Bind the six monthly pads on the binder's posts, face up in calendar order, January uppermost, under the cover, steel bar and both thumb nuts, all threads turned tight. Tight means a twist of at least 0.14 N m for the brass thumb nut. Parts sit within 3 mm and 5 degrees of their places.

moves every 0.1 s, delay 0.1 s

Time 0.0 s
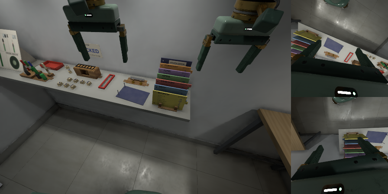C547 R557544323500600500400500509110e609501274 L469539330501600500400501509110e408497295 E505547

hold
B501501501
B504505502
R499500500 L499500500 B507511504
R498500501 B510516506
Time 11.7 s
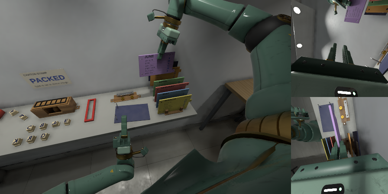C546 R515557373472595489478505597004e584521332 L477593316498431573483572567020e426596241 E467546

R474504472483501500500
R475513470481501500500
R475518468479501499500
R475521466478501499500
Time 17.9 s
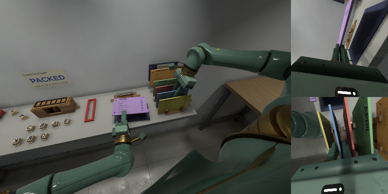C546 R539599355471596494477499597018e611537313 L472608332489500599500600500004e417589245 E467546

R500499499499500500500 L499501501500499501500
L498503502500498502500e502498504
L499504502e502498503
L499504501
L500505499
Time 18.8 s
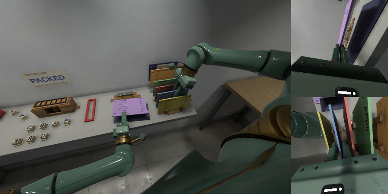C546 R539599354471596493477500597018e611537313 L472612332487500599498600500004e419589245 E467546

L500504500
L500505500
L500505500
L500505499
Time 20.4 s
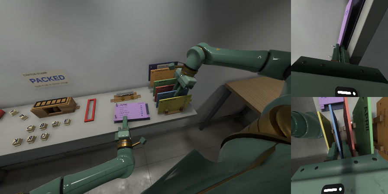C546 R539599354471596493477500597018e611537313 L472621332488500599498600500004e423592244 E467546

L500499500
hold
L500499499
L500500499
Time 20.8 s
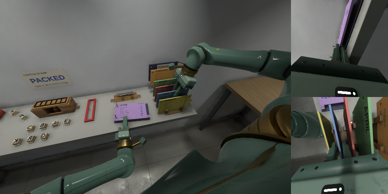C546 R539599354471596493477500597018e611537313 L472622333488500599498600500004e423593244 E467546

hold
hold
R500500500500500500482 L499499499500500500510
L499497499500500500508
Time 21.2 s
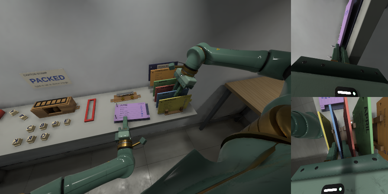C546 R539599355471596493477500597018e611537313 L472622332488500599498600500004e423593244 E467546

L499498499
R500499500
hold
hold
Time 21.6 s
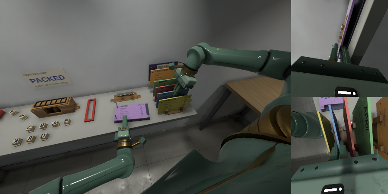C546 R539599355471596493477500597004e611537313 L472621332488500599498600499013e422592243 E467546

hold
L500499500
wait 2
R500493499 L505499493
R500484499 L509498487
R496475498499501500500 L512498482
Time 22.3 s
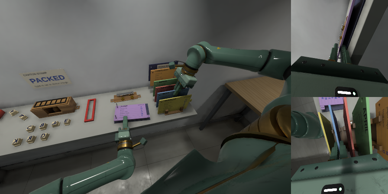C546 R539597354471596493477500597004e611537313 L473621330488501599498600499013e422593243 E467546

R490467497497501500500 L513497481501500500500
R482461494494500499500 L511495483504500501500e504506495
R475458492492500499500 L507492487508500502500
R471459491491500499500 L504488490511500502500
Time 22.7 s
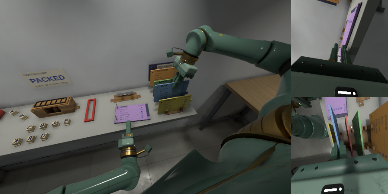C546 R534582353472595488478506597004e608536316 L478619323488496599497600503012e423596240 E467546

R471461491491500500500 L502484492513500503500
R469468490489501500500 L499481493516500504500
R467477489487501500500 L498480494517500505500
R465489490485501499500e468491520 L498481495517500505500
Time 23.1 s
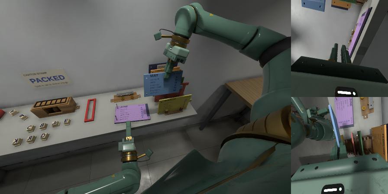C546 R520567349472592474479521595004e597532326 L478612320489475596492597524012e425598238 E467546

R464498489483501499500e466495519 L498480494518501504500
R462505488481501499500e464503518 L498480493518501504500
R460512488480501500500 L498480494518500505500
R460514489479502500500 L498480495517500504500
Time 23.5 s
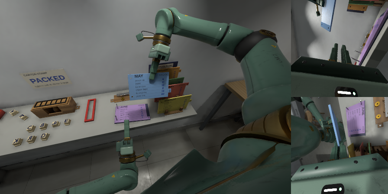C546 R504568344474582450481546586004e582530334 L478604318492451587486587548012e426598238 E467546

R461514489480502499500 L499480497515500504500
R467512490483501499500 L499480502512500503500e501495510
R475510492487501500500 L499480507509500502500
R486506496493501500500 L499480512505500501500
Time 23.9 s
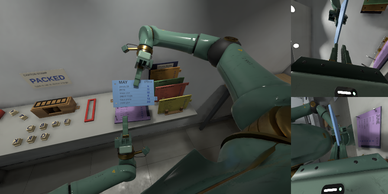C546 R489573340474566430483569571004e566536340 L477595318496434575482574564012e428597241 E467546

L499481515502500501500
L500483514
L500487512
L500492508
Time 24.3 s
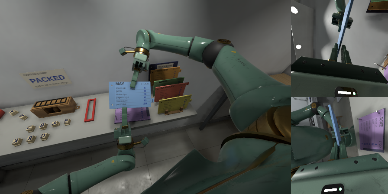C546 R486574339473563427483571568004e562538340 L477587324497431573481572567012e427593245 E467546

R500499499499500500500
hold
hold
L500500499
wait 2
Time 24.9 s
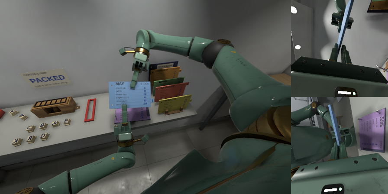C546 R486574339473563427483572567004e562538340 L477586325497432573481572567012e427592246 E467546

hold
hold
R501499500
L501500499
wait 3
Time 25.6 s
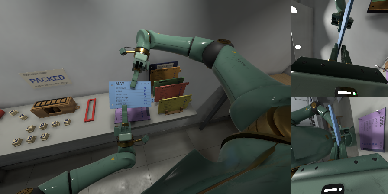C546 R487574340473563427483572568004e562538340 L477586325497432573481572567012e427592246 E467546

L500499499500500500488
hold
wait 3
R500499499500500500514
hold
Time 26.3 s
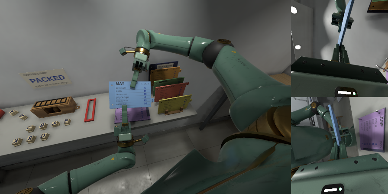C546 R487574340473563427483572568004e562538340 L477586325497432573481572567004e427592246 E467546

hold
hold
R502498503 L500500498
R504493507 L500503495
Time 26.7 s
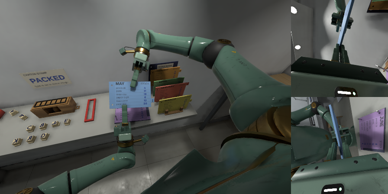C546 R487574339473563427484572568018e562538340 L477586325497432573481572567004e427592246 E467546

R509492513503500501500 L500507493499500499500
R518494518508499501500 L500509493497500499500
R529499521513499501500 L500510496494500498500
R538506523518499501500 L499511501490500497500e495499498
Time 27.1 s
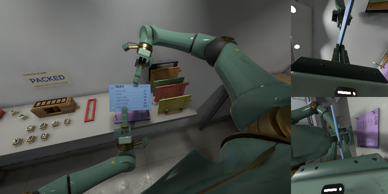C546 R491571345473566430482568571018e564536340 L477589323496434575482574565004e427594244 E467546

R543509524521499501500 L498512505486500496500e492497499
R543509524521499501500 L497513508484500496500e491496499
R543509524521499501500 L496513509482499495500e491496499
R543509525522499501500 L496512509482499495500
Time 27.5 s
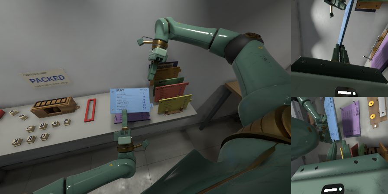C546 R508575355472583452481545587018e579533336 L476595325492450586486586549004e424593243 E467546

R543509525522499500500 L497513508482500496500
R543508525521499500500 L497513508482500495500
R538510522519499501500 L497513508483499495500
R529515516514499501500 L497513507484499496500
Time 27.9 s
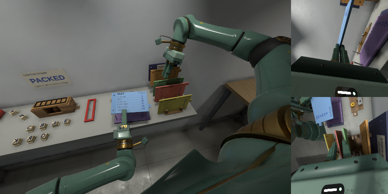C546 R527579366471594480479514597018e595533328 L474601329488476596492597523004e420592243 E467546

R517520510509499500500 L497514506486500496500e495493505
R506523504 L498515504489500497500
R501522500 L498515503493500498500
R500518499 L499514501
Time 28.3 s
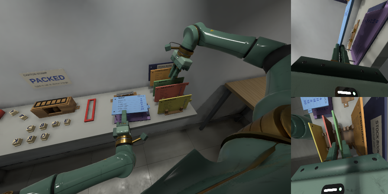C546 R536587371471595494477500597018e601536323 L473607331487497599498600503004e419590245 E467546

R500512499 L500510500499500500500
hold
L500500499
hold
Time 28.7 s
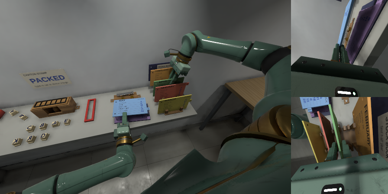C546 R536593371471596493478500597018e601537323 L473612332487501599498600499004e420590244 E467546

hold
hold
L500501500
L500502499
R500499500 L501503498
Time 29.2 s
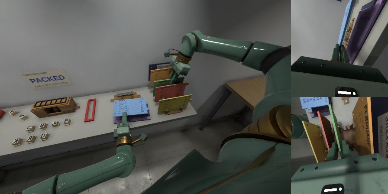C546 R536593371471596494478500597018e601537323 L473612332487501599498600499004e420591244 E467546

L500505499
L500505500
L500504499
L500505499500500499500
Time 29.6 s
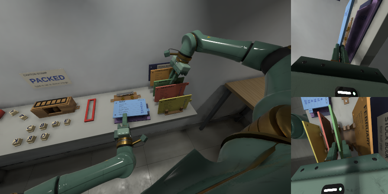C546 R536592371471596494478500597018e601537323 L473614331487500599498600500004e420591244 E467546

L500505500
L501504500
L501504499
L500505499
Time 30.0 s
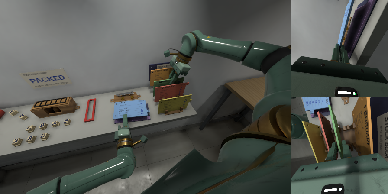C546 R536592371471596494478500597018e601537323 L473616331487500599499600499004e421592243 E467546

L500505500
L500505500
L500505499
L500504499
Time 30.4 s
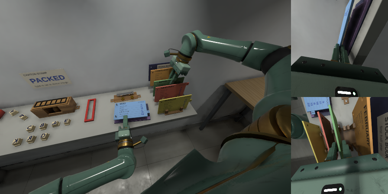C546 R536592371471596494478500597018e601537323 L473618331487500599499600499004e422593243 E467546

L500504500
L500504500
L500505499e502499502
hold
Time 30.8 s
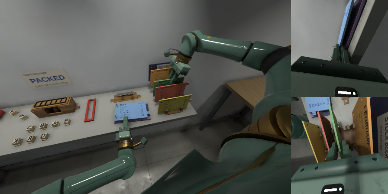C546 R536592371471596494478500597018e601537323 L473621331487500599499600499004e423594243 E467546

L500500500
hold
hold
hold
